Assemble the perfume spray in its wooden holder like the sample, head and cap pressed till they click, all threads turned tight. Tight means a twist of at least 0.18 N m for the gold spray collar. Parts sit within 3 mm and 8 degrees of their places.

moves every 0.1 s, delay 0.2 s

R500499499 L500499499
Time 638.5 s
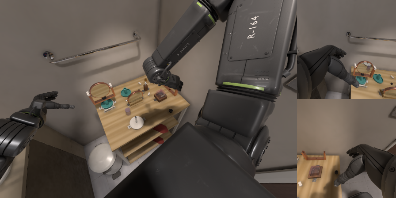C552 R529596352494590542600504505081t513490603i518589604m503590605r489590602l476588586e554499325 L418584318529567568583518447081t513510603i518411604m503411605r489410602l476412586e393592214 E461551

hold
Li501500500r500509501l500502501
Lm501500500r500536496l502520506
R501500499 Li502500500m502500500r502554473l505545497
Lr502544457l506552473
Lr502521462l503532461
Ll502511470
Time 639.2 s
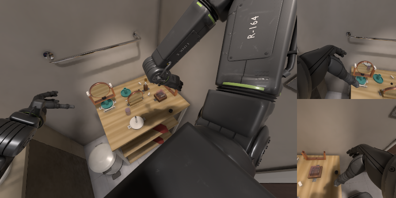C552 R529596352494590542600504505081t513490603i518589604m503590605r489590602l476588586e554499325 L418584318529567568583518447081t513510603i519411604m504411605r489434602l477424590e393592214 E461551

Ll500500486
Lr500499496l501500495
R501500499 Lr500500498l501500498
R502502501500502502500 Lr500500498l500500499
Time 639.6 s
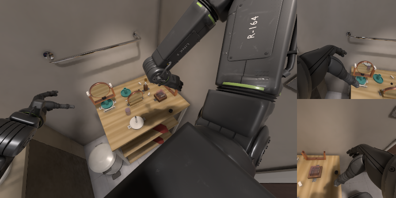C552 R529596352494590542600504505081t513490603i518589604m503590605r489590602l476588586e554499325 L418584318529567568583518447081t513511603i520411604m505411605r491467559l482468553e393592214 E461551

R505507503499504504500e511509506 Lr500500499
R509513507499508506500e519516509 L501500499
R514520509498511508500e528524512
R520528511497514510500e535533513 Lr500499499
